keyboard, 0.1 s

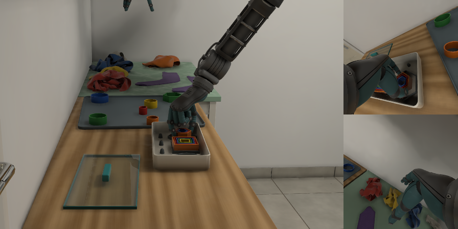R -147 98 2100, -1 100 -1, -99 -1 -11, 96, tips 15 -12 123, 21 106 124, 4 106 125, -13 107 122. L 41 417 1288, 1 100 1, 84 -1 54, 27, tips 15 -17 124, 15 -74 125, 6 -45 63, -10 -43 56. Base. Camera 447, 1 27 96, 100 -2 0

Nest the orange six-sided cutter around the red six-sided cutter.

L> a1 r1 thumb -1 12 1 index -1 -12 2
